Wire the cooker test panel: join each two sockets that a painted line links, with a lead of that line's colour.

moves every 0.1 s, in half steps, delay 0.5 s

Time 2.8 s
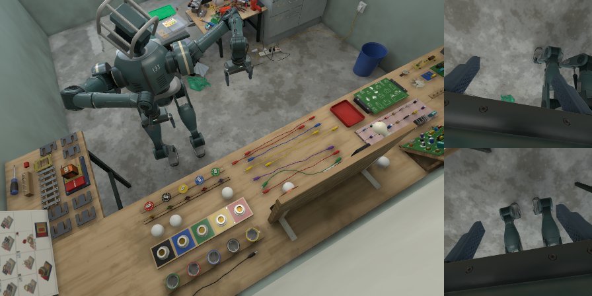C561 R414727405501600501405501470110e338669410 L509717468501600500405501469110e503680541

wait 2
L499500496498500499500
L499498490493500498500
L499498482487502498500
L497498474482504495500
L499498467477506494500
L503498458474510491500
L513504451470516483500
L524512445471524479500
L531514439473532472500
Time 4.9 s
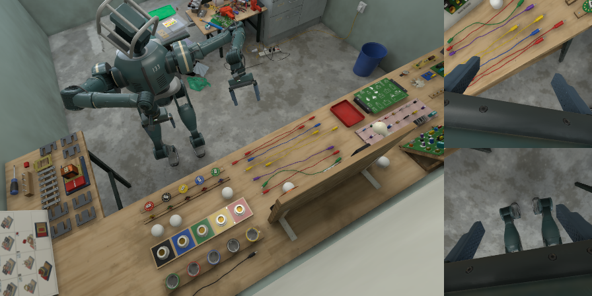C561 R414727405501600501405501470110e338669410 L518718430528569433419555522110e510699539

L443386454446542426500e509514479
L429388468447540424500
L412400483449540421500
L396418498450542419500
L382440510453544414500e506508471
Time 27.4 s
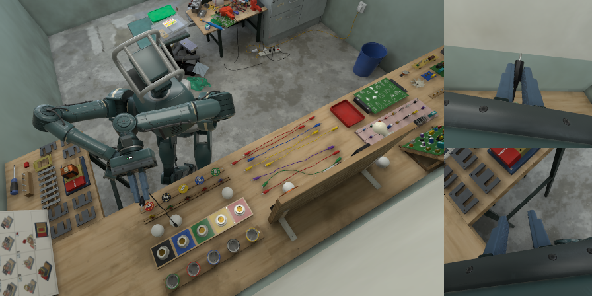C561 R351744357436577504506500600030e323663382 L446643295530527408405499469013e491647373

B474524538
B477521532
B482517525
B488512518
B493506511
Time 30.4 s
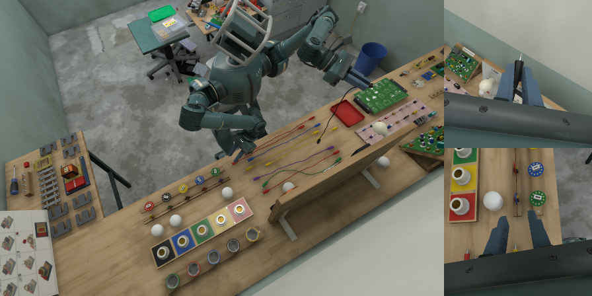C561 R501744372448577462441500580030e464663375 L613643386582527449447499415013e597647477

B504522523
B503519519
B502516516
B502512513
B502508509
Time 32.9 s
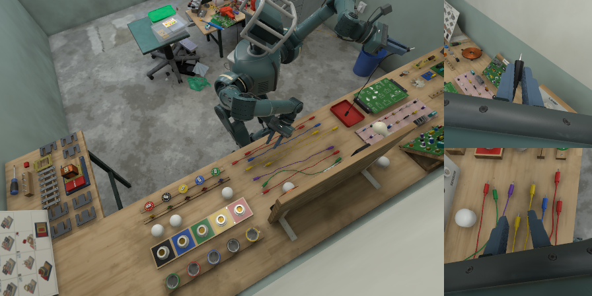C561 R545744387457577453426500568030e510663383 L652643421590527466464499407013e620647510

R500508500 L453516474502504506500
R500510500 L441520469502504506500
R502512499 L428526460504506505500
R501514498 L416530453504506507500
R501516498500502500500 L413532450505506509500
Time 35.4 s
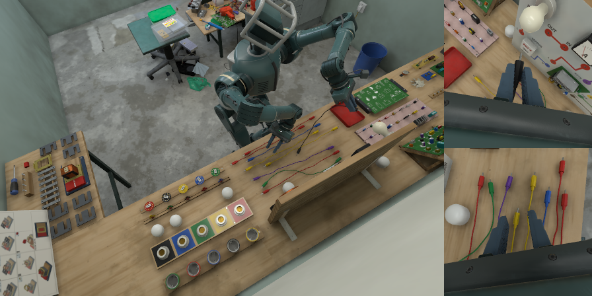C561 R546754386456577453427500568030e516668381 L628698402557576468451500413013e625662487

R540504518 L569566530
R547506520 L566564529
R556508522e553510525 L567566531
R560508522 L567564531499500498500
R561510524 L566560529
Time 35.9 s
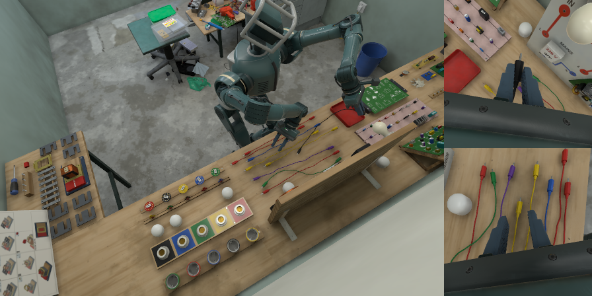C561 R554755389456577453427500568030e523670383 L646716410553579470451499413013e638671497

R563510526500500500500 L561556526499500498500
R568510527 L552548523499500498500
R570510528 L543540521498500499500
R566508527 L536534517497500497500
R558508523 L533532515
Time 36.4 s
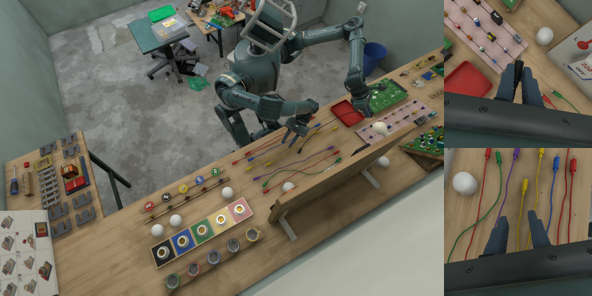C561 R570757396456577453427500568030e539674389 L667736419554579470451500413013e648683509

R547508518 L531528514499500498500
R540506516 L529526513
R538504516 L519518507
R538506516 L509508504
R535506515
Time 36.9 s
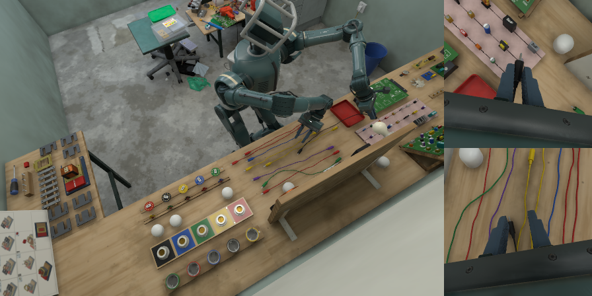C561 R587759404456577453427499568030e552681399 L678747424555577469451500413013e651690515

R530504510498500501500
R518502505 L500500500
hold
hold
hold
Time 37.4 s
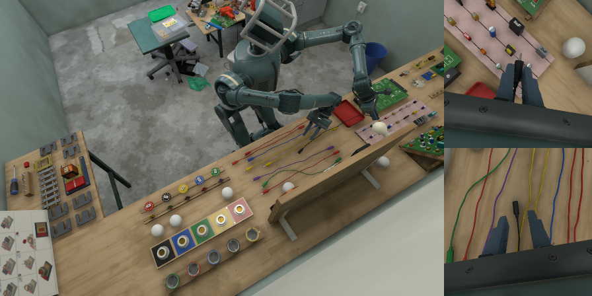C561 R597761408456577454427499568030e558685404 L683751426556577469451500413013e652692516

hold
R495508489500492500526
R488516480500482500500
R485520475502478499500
R485520475501478498500e485486483
R485520477499480498500
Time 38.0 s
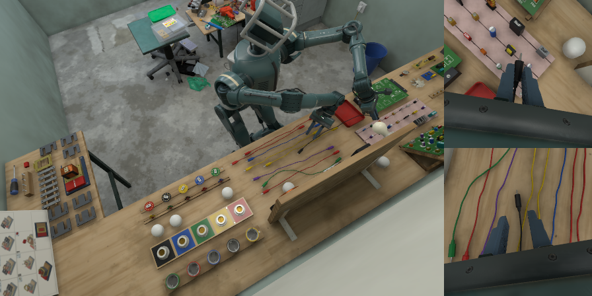C561 R600761409456576453427500568030e561688407 L683751426556577469451500413013e652692517

R485520477500480500500
R487520477500480500500
R487522477502480499500
R489530482502486499500
R490540486500492500500
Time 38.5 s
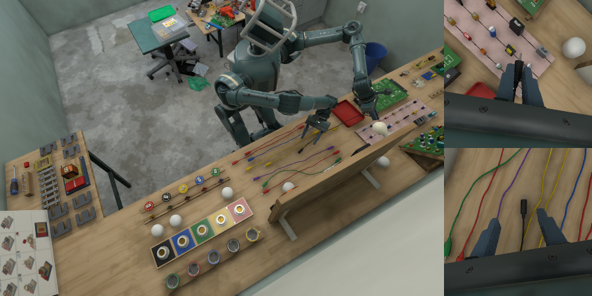C561 R596766403466577446416501554056e557685403 L683751426556577469451500413013e652692517

R493542490
R495538491e503532489
R496532495e500534485
R497526497e498530486
R499516498
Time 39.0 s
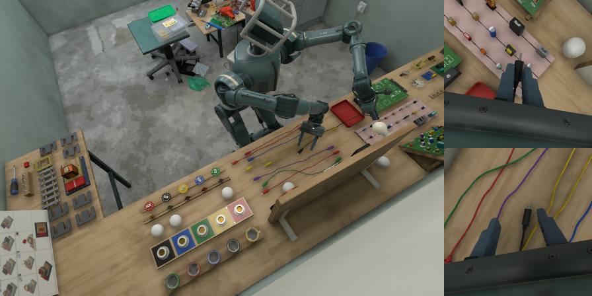C561 R593773398474577442409500541056e555685399 L683751426556577469451500413013e652692517

hold
R500506500500500500466
hold
hold
hold
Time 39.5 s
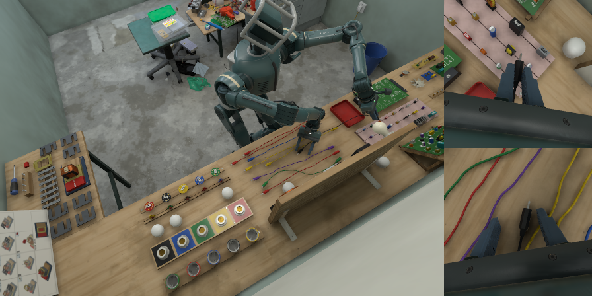C561 R592781396474577441409500541056e555694396 L683751427556577469451500413013e652692517

hold
hold
hold
hold
hold
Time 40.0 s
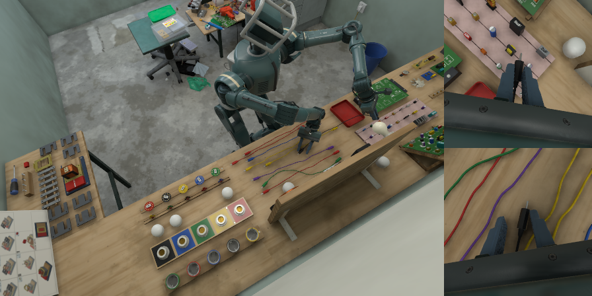C561 R592781396474576441409500541028e555694396 L683751427556577469451500413013e652692517

hold
R498504499502514499500
R497504497502526499500
R497502497500530500500
R497502497500528500478
R498502499500518500500
hold
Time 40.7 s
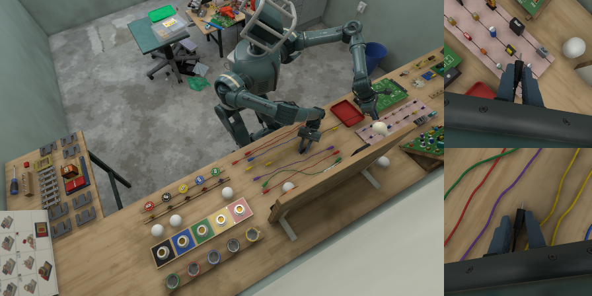C561 R592781396473576441409500542022e555694396 L683751427556577469451500413013e652692517

hold
hold
hold
R497482497499496498500 L493500498
R495466491497492497500 L486500494498502501500e497490497
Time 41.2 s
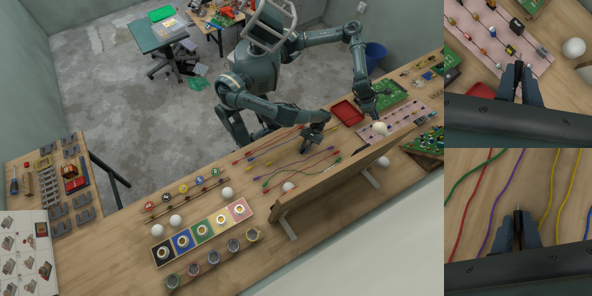C561 R592781396462577449420500560014e556697396 L683751426556577469451500413013e652692517

R493464481496482495500 L467500486496504501500e497492490
R491474476496474493500 L453502480496504501500
R489480470495470491500 L443502475496506501500
R487486468495468489500 L439502474495506504500
R487486470495468489500 L439502474495506504500
R488486472495468489500e454480469 L439502474495506504500
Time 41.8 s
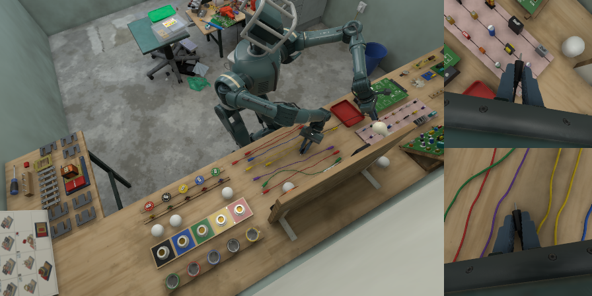C561 R591777395464577447419502558013e555694395 L681751426555577468451499413013e651692516

R487486470497468488500e442494458 L441502475495506504500
R488486472499468488500e434502452 L441502475495506504500
R490486472499468488500e428506452 L439502474495506504500
R490488474499468488500e425512455 L439502474495506504500
R489488474499468488500e417516455 L439504474495508504500
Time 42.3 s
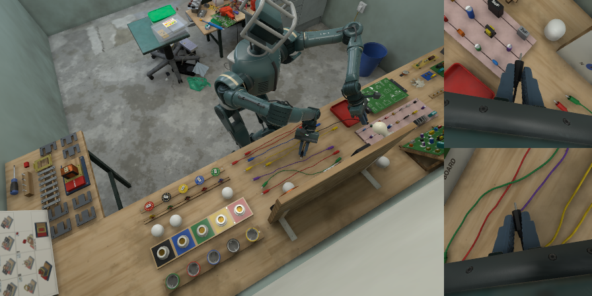C561 R588772386490576436406513530013e542683387 L665751419552576461446494416013e650691510

R489486476501468487500e409520459 L441502475495508504500
R490486478501470489500e409522465 L446502478497506503500
R490488480501474489500 L453502480497504503500
R495494489500486494500 L471500487
R497498497499496498500 L491500496
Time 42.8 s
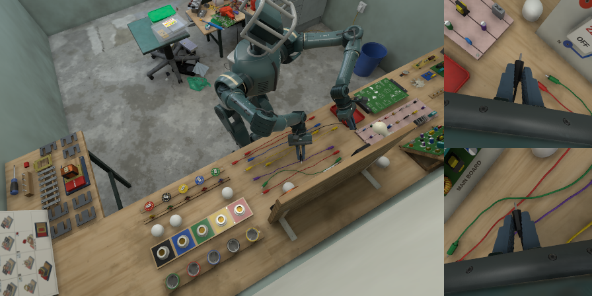C561 R585768378518574436403524501013e523685375 L648752411547576455442488419013e649691503

hold
R500500500
hold
B500500499
B500500490
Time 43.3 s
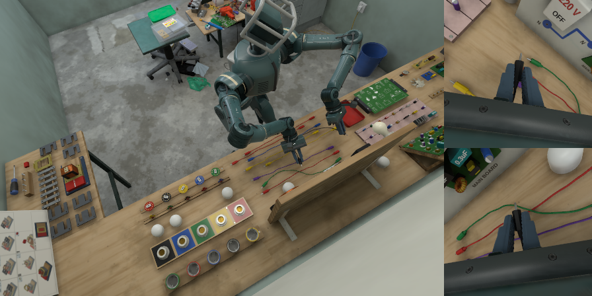C561 R583765373537573442407532481013e507688369 L637752406544575451439485422013e647691497

B501500474
B501500457
B501500443
B502500437
B502500437
B502500442
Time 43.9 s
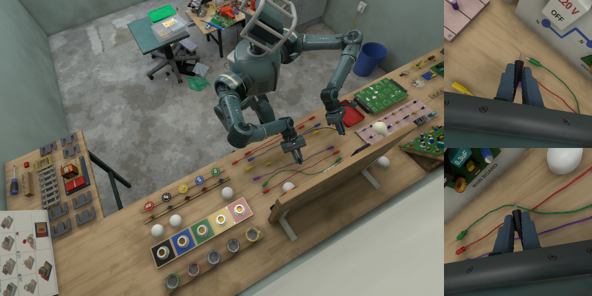C561 R580765372536572441407532482013e503688370 L636752404542575450437484424013e647691494

B501500452
B500500469
B500500487
hold
hold
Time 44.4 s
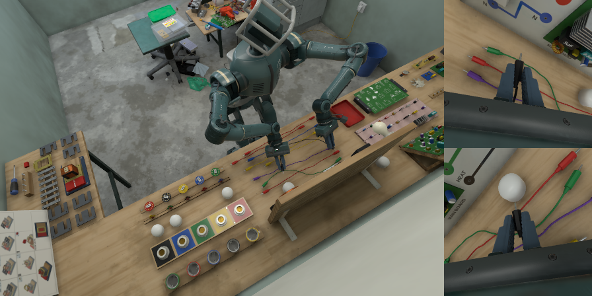C561 R554766363522573435405532503013e477688378 L615752382531576442423485439013e645691466

hold
hold
hold
hold
hold
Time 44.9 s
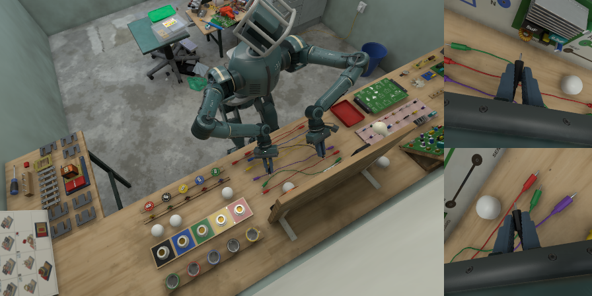C561 R544765361517573433406532510013e471688381 L606752376526575440418485445013e643691460

R500494479501488496500e462514505 L483500484499502502500
R503488458500474492500e424530509 L464500469497504505500
R499486446499468488500e409542515 L454502461497506505500
R499486446499468488500e422536520 L455500459497506503500
R502486448501468489500e431530522 L455500459495506505500
R502486448503468489500e448520521 L456500461495506505500
R500486448503466489500e462504519 L456500461495506505500
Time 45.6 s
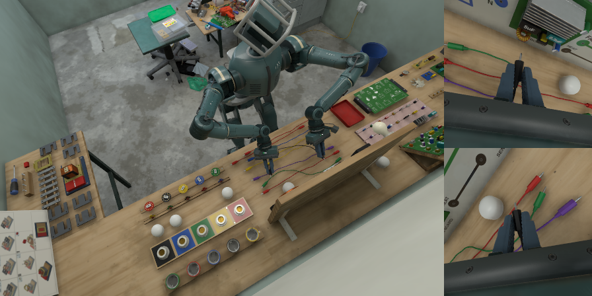C561 R544764357525572435406534502013e463691382 L603753373524575439418483446013e641692457

R500486450504466491500e473500514 L456500461497506505500
R499488452504470491500e487506506 L458500462497506505500
R499488461502474491500e494506502 L464502469497506505500
R500492477500484494500 L478500481
R500496492
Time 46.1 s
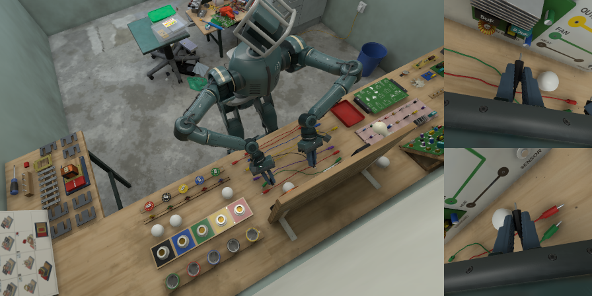C561 R544761344548569446413543478013e448697386 L592753363518574436416478451013e634694450

R500500500
hold
hold
hold
R515516496501500502500 L501524487
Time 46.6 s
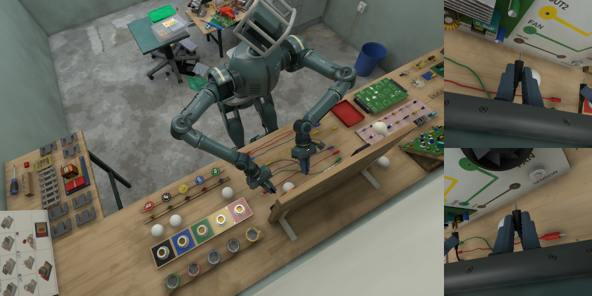C561 R544758334564566460423550461013e444698388 L583753355513574434415474455013e627696443

R530534487 L501550475
R537546483501498502500 L501564466
R534544482 L501560466
R530534481 L503548468
R525524478 L506534469
R519514478 L507518473
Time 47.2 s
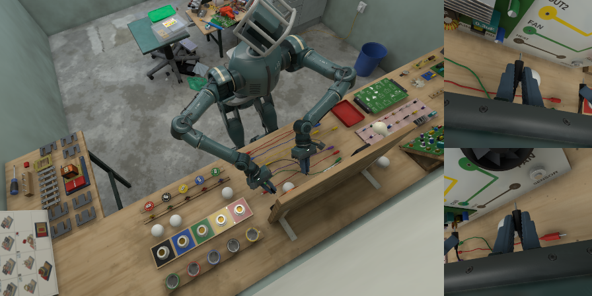C561 R545759333563566460423550460013e446698387 L583754354513574433415474455013e627697443

R515506479 L510510476
R512502482 L509504481
R510500483 L508502483
R510500483 L509500481
R509500481 L510498478
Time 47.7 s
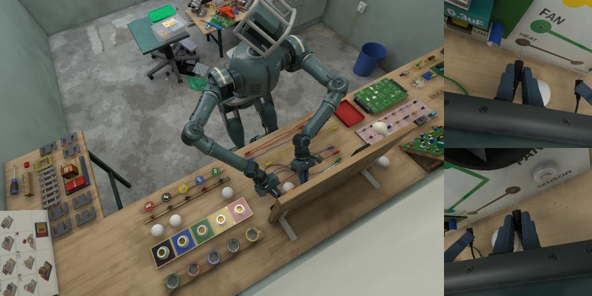C561 R555769328563567461423549460013e459702381 L584769344513574434415474455013e620708438

R510500478 L512498478
R512502476 L512500476
R510502478 L512500478
hold
hold
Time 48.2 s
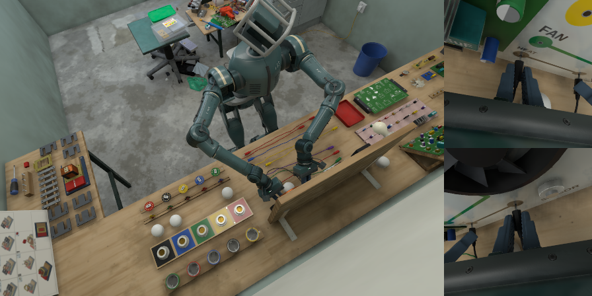C561 R558770323563567461423549460013e463703380 L587770340513574434415474455013e618709437

R500500494e504492499 L504498493
R498500501500502500512e499484502 L501498498496498499512
R497500503 L500498500
L502498499498500499500
L500500500
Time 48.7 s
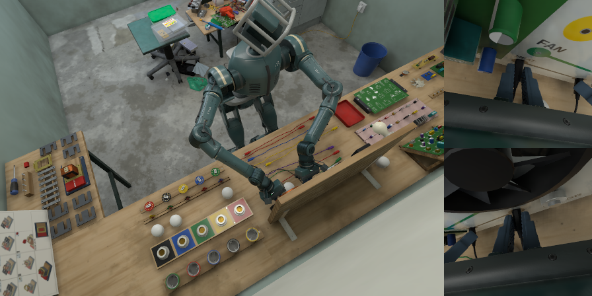C561 R559770321563567461423549460013e465705379 L588770338513575435415475455013e616710436

R496498501 L499498502
R482482511498500501500 L495482520
R467466522498500501505 L494464537500498500513
R459464530499502502500e447484519 L497462547501490498500
R456476529498506507500e449498519 L501474548503482495500
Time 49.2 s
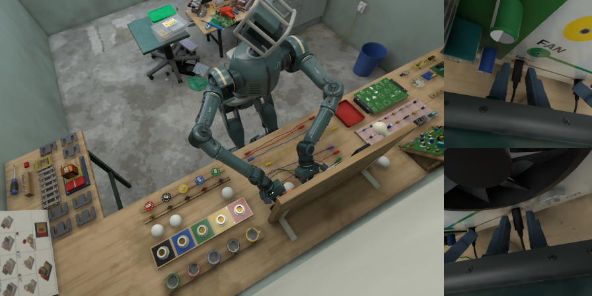C561 R558770321563567461423549460025e465703379 L588770337513574434415474454025e617710436

R460490526494508510500e455496519 L506488544505474495500
R461498525493510512500 L512500542505466495500
R461502525494512514500 L513504544505464495500
R459502524496512514500 L511504545507464494500
R460500526496512514500 L511504545507462494500
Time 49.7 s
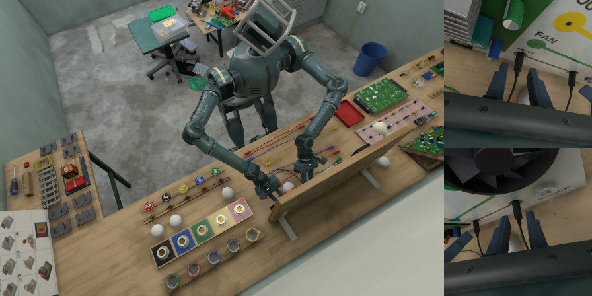C561 R551764326561568459421547461025e454699383 L587763345517574434417475450038e621703439

R460500526494512514500 L511504545507462494500
R461502525494510514500 L511504545507464496500
R459502524496510514500 L511502547507464496500
R461502524498512513500 L508502543507466496500
R469502521498510513500 L507502538506470498500
